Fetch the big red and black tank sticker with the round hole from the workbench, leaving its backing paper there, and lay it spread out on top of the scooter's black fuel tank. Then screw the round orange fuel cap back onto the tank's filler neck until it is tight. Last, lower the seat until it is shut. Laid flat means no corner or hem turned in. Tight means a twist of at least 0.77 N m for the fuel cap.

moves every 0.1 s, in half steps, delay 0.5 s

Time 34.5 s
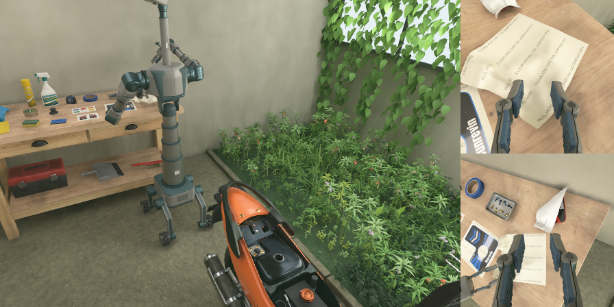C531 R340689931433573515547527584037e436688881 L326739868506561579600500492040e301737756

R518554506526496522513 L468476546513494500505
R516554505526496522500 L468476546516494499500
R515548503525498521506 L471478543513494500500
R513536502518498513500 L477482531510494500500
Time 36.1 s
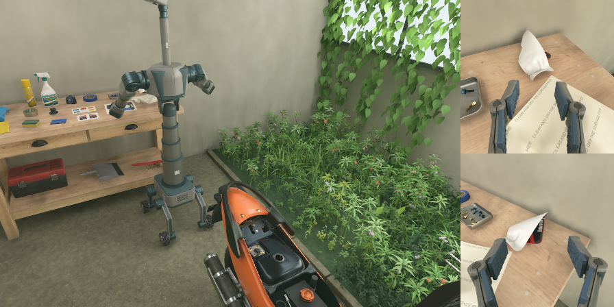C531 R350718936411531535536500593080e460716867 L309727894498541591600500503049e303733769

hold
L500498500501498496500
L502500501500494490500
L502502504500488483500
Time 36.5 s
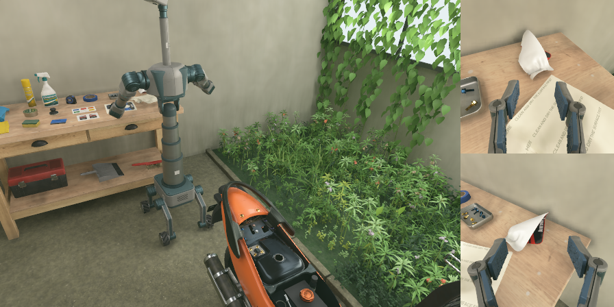C531 R350718935411531535536500593080e460716867 L309727894498541591600500503049e303733769

L504502508501484476497
L506504509500482470500
L504504511498480469496e535506521
L506502512500480470500e509494519
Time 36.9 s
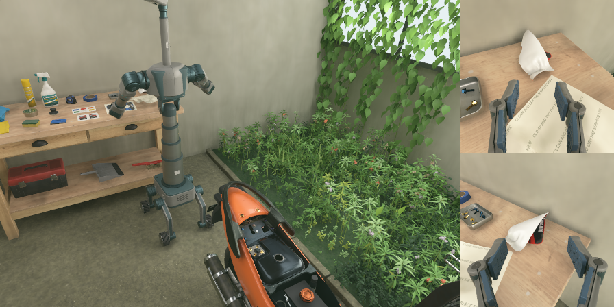C531 R350718935411531535536500593080e459716867 L309727894498541591600498504049e304733770

L508500513500482470500e448462514
L506502512500482470500e393420513
Re491504498 L501506508498482469497e384396519
L498508506498482469500e422412522
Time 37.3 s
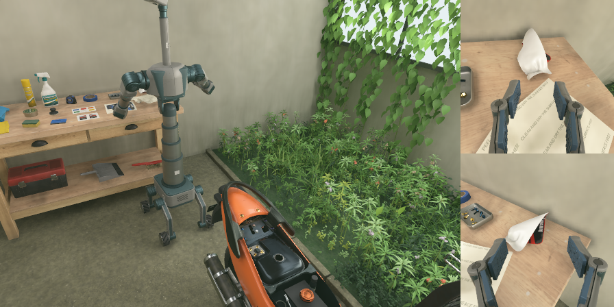C531 R350718935411531535536500593080e460716867 L310729896495542591597479515044e312736773

R499496494 L500506507499482467500e451426526
L503504510499482467500e481454526
L503504510498482469496e509490522
L506506509498482469500e524512518
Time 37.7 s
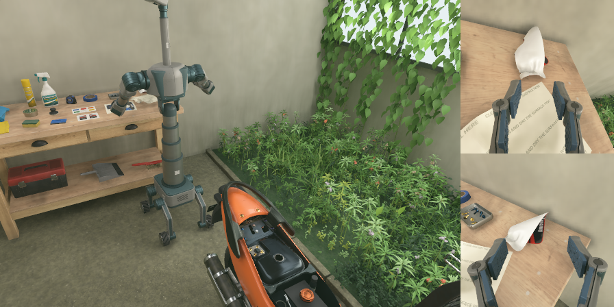C531 R350718935411531535536500593080e459716867 L312730900491543590586458529042e295722776

L507504510498480469500e527514517
L506504509498480469500
L506502509500482470496
L504502508500482470500
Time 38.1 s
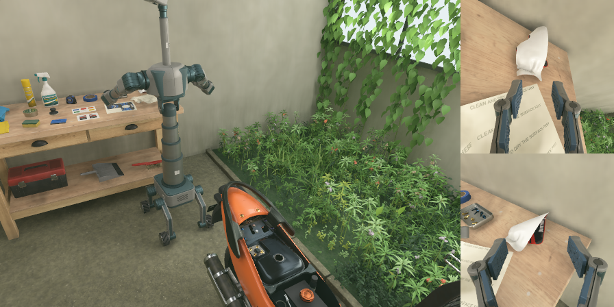C531 R350718935411531535536500593080e459717867 L312732903489546588567438541037e290713780

L504504508500480470500
L504504508501480468500
L504504508501480468497
L502504507498480469500
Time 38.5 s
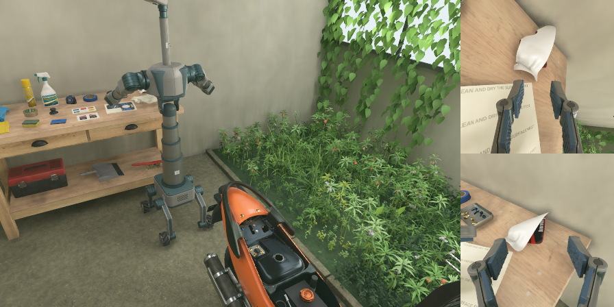C531 R350718935411531535536500593080e459717867 L313733905488549586547426549034e296717783

L504502508500482470500
L503506512500484473500
L504512518500486480500
L503522527500492490500
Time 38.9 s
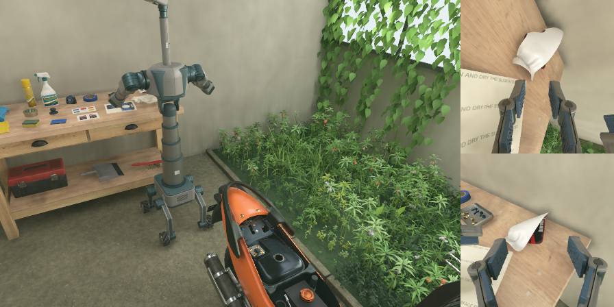C531 R350718935411531535536500593080e459717867 L314735908488553584518418554030e302720785

L500528530501498496500
L499522524
L498512513
L498504503
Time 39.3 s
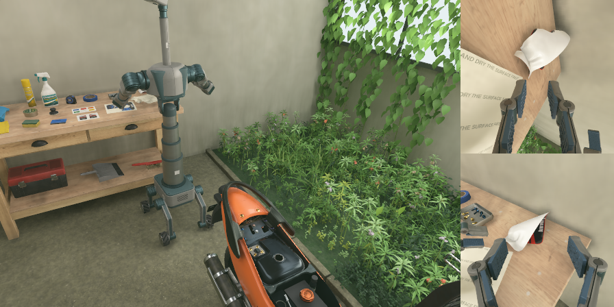C531 R350718935411531535536500593080e459717867 L315737911489555582496417555030e308721789

hold
hold
L499500502
L498506506
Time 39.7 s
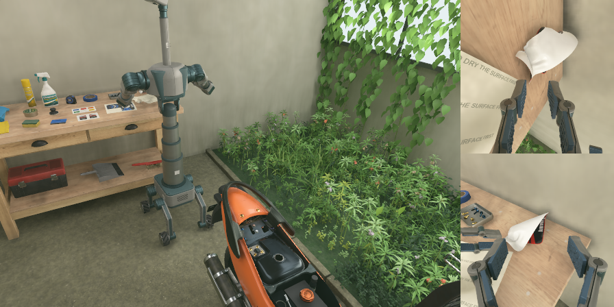C531 R350718935411531535536500593080e459717867 L315742917489556582492417555030e312720793

L499512514
L499516519499500502494
L498516523
L498510523500500500492
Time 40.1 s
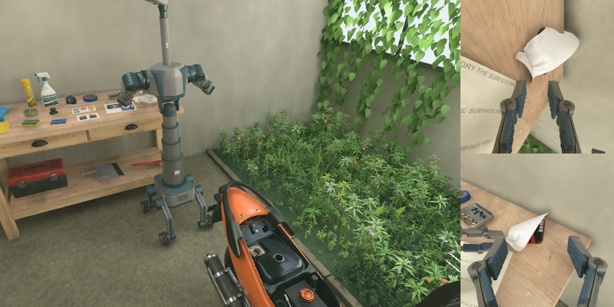C531 R350718935411531535536500593080e459717867 L315743918489556582492417555030e312719793

L497506520
L497504518
L499500512e511474523
L498498506e504476515
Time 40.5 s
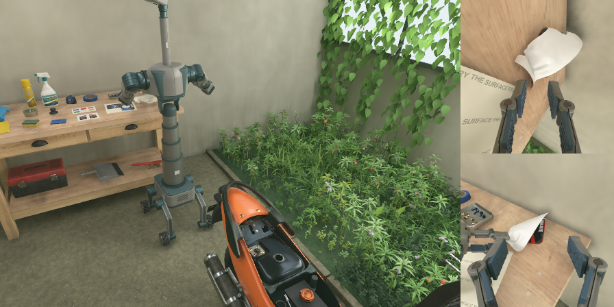C531 R350718935411531535536500593080e459717867 L315747922489556582493417556024e316717798

hold
hold
hold
L499496494502500501481
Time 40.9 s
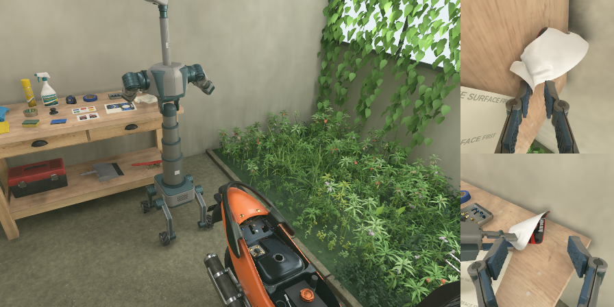C531 R350718935411531535536500593080e459717867 L314749927489556582492417556019e319712802

hold
L501496496500500500500
hold
hold
